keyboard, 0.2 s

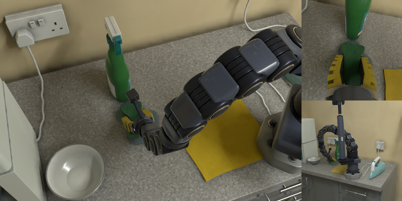R -38 760 450, -30 65 70, 91 -1 40, 36. Camera 801, 0 83 55, 100 0 0

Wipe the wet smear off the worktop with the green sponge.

> x6
